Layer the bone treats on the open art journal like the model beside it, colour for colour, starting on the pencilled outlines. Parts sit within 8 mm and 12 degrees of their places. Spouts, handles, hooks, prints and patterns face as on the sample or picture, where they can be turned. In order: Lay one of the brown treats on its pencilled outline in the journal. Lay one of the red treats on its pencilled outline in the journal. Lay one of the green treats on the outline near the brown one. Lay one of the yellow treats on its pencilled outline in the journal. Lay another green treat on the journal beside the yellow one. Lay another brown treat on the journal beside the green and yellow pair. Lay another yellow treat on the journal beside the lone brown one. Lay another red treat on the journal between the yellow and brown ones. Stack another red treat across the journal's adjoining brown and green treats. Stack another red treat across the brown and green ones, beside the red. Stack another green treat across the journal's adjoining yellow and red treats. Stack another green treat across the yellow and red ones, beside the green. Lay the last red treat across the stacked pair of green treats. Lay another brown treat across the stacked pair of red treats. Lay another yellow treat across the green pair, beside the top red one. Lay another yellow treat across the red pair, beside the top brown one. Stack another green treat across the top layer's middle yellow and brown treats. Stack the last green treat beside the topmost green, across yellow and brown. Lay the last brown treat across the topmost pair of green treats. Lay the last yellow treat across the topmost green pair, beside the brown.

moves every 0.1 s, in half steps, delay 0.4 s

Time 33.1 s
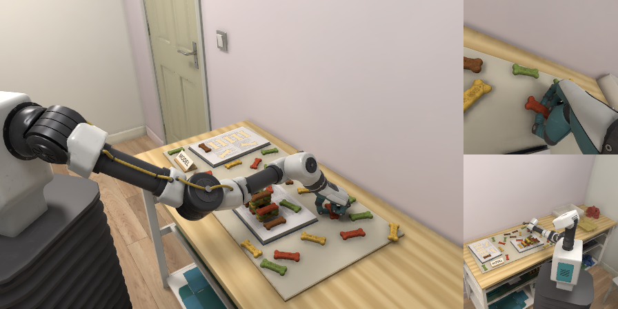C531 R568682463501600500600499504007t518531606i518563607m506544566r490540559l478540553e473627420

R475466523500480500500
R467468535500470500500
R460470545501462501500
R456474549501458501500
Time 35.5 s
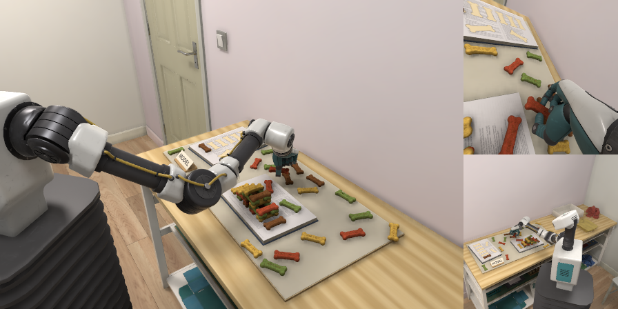C531 R532671506499600499528501596007t518532606i518562608m506545564r490542557l478542552e471628426

B500500501
B502498509
B506494525
B511489542
B514486555
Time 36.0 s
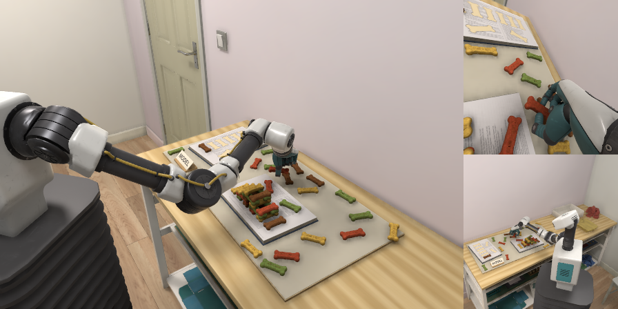C531 R532671507499600499528501596007t518531606i518562608m506545564r490543557l478542552e471628426

B517484564
B517484567
R494494499 B517484565
B514486557
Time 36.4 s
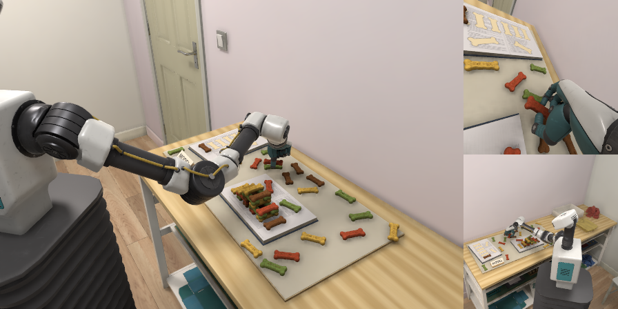C531 R528670523500600500520500598007t518531606i518562608m506545564r490543557l478542552e474628436

B511489544
B507493529
hold
hold
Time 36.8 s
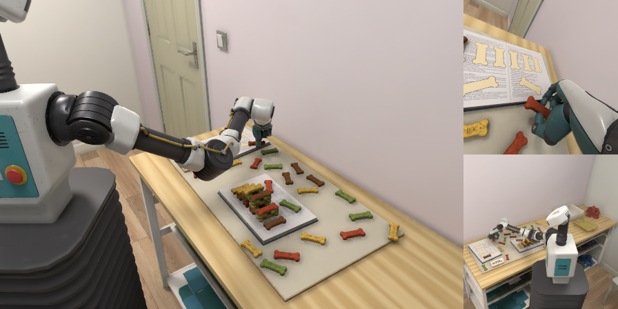C531 R514671560499600499500501600007t518531606i518562608m506545564r490543557l478542552e478628463

hold
hold
hold
hold
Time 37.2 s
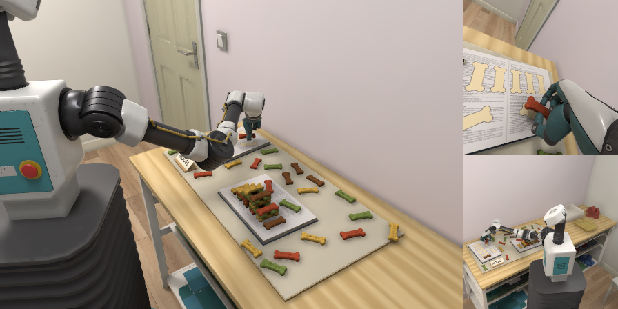C531 R507671572500600499493501600007t518531606i518562608m506545564r490543557l478542552e478628475

hold
hold
hold
hold
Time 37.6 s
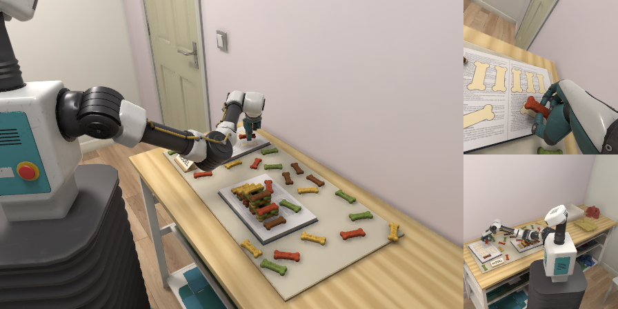C531 R507671572500600499493501600007t518531606i518562608m506545564r490543557l478542552e478628475

R499498498
R502508499
R504520500502498499500
R504528498
R502530499502498499500
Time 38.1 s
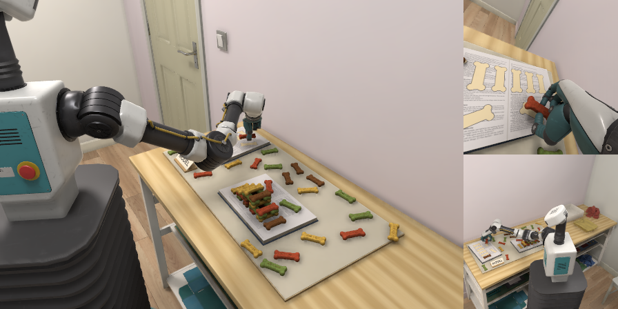C531 R507671572500600499493501600007t518531606i518562608m506545564r490543557l478542552e478628475

R499522498
R499514498
hold
hold
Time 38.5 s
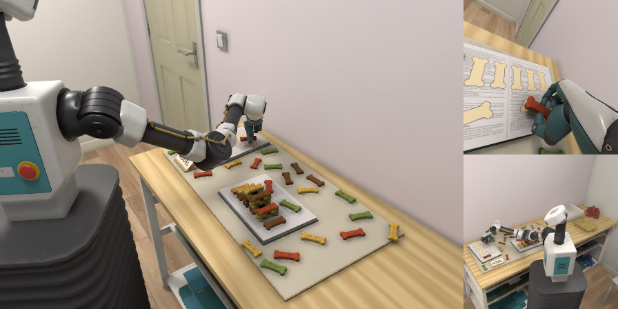C531 R508675572500600500492500600007t518531606i518562608m506545564r490543557l478542552e477629476

hold
Rt500501499i500498499
R496494497t500499500i500499500
Rt500498501i500502500
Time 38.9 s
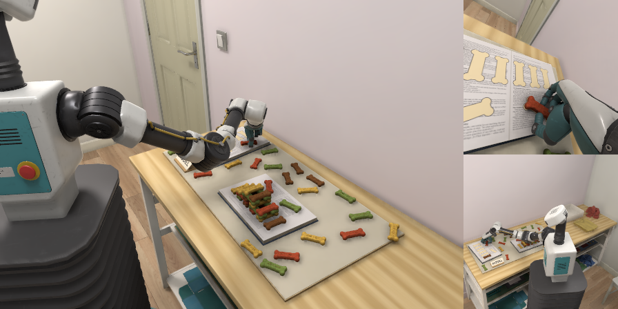C531 R509679572500600500492500600007t518531606i518562607m506545564r490543557l478542552e475630477

R498492496t500496500i500504500
R499490498t500495501i500504500
R499486498t500497500m500500502r500499501l500499501
R502478495500504500500t499499500i499502500m500499505r500500503l501498503
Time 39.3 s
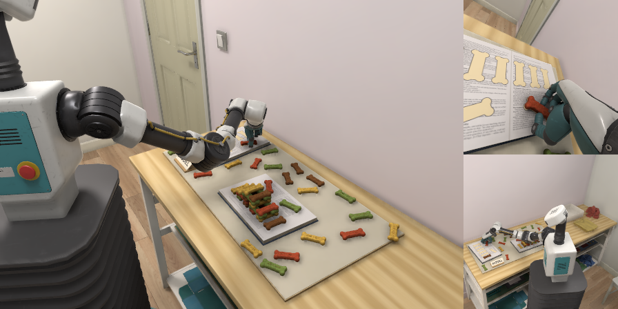C531 R508678572500600500492500600008t518531606i518563608m506545564r490543557l478542552e475630477

R509470491500508500500t499500499m500499507r500498506l500499502
R519466484500516500500m500500506l501498503
R530470479500522500500m500500505r500500503l501499505
R541478471502530499500r500500502
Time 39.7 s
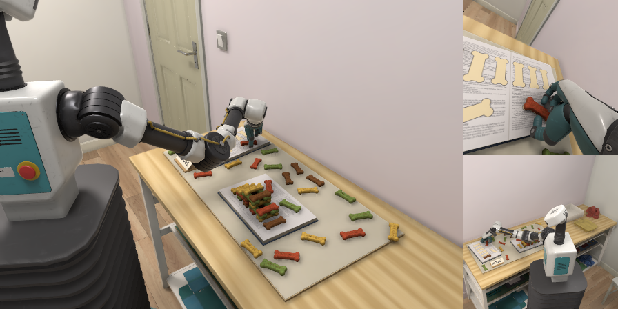C531 R509677572500600500492500600015t518526607i518567608m506545565r490542558l478541552e476630477

R549486467502536499500r500500502
R554494465500540500500
R554498465500540500500l500500501
R554504465500540500500
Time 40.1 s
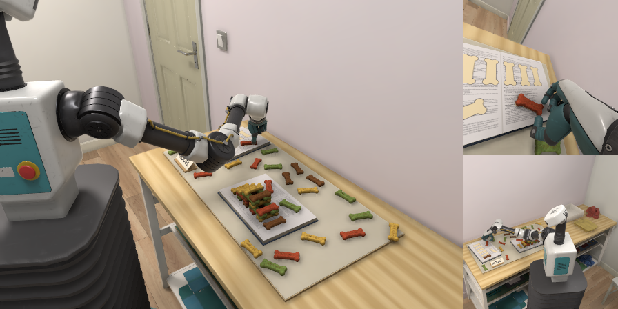C531 R513672569500600500504500600015t517526606i517568608m506544573r490541564l479539558e479628473

R554506465500540500500
R547506468500536500500
R540506472499530498500
R528504480499522498500
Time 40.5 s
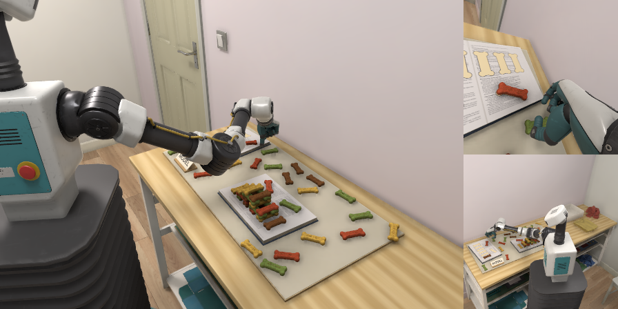C531 R524672563500600500530500595015t517526606i517568608m506544574r490541565l479539559e483626467

R517502485500514500500
R505500493r500500501
hold
hold
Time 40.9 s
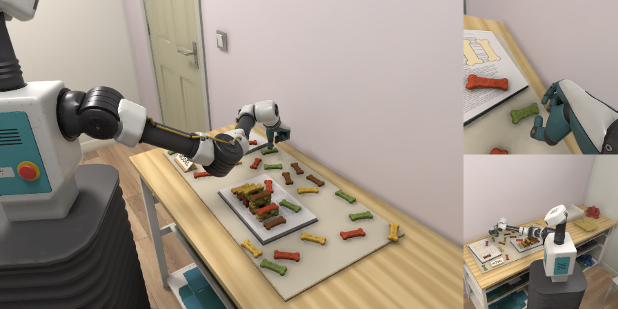C531 R533674557500600500551500586015t517526606i517568608m506544574r490541565l479539560e485625464

hold
hold
hold
B499499496
B497495484
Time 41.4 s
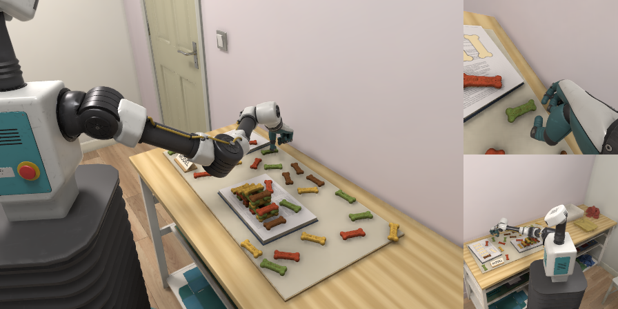C531 R535674556499600500555500584015t517526606i517568608m506544574r490541566l479539560e485625463

B494490467
R504496494 B491485452
B489482441
B488480434
B488480433
B488481437
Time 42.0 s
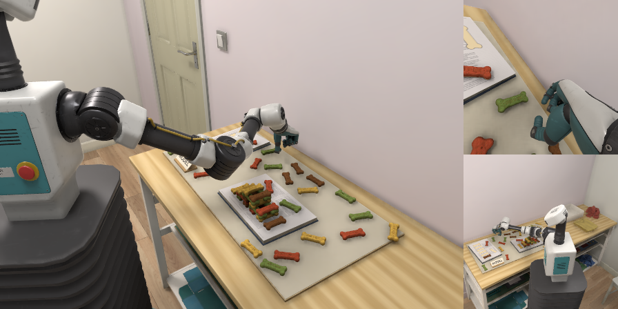C531 R542674548500600500559500581015t517526606i517568608m506544574r490541566l479539560e489625457

B490484446
B493489461
B496494478
hold
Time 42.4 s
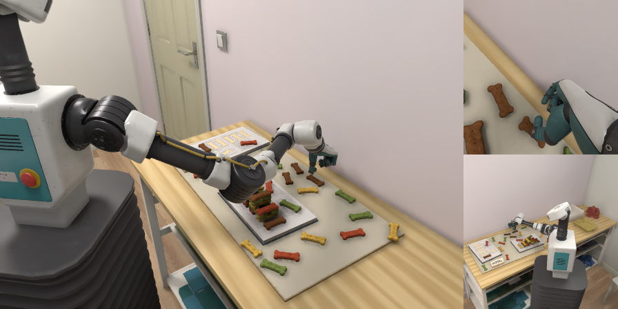C531 R570675509499600500573500569015t517526606i517568608m506544574r490541566l479539560e499625430

hold
hold
R499498499
hold
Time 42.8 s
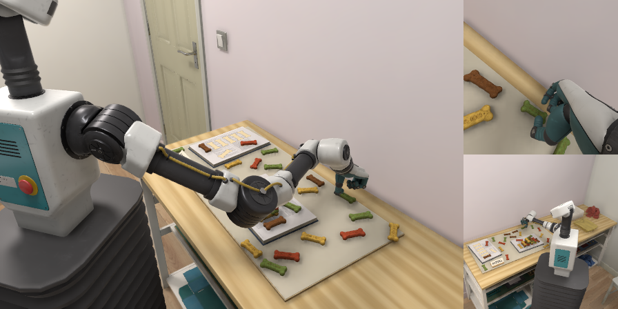C531 R583674480499600501580500559015t517526606i517568608m506544574r490541566l479539560e503625411

hold
hold
hold
R499508501
